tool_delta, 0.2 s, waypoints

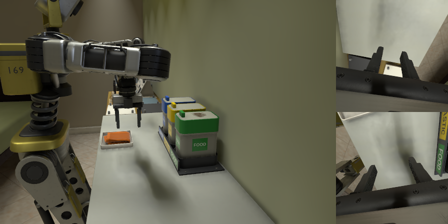R -155 307 901, 0 100 0, 98 0 21, 70. L -163 205 1376, 0 100 0, -98 0 -21, 38. Base. Camera 457, 0 27 96, 100 0 0

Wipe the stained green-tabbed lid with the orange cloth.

R551487513500500500500 L498500500500500500500 B500500500
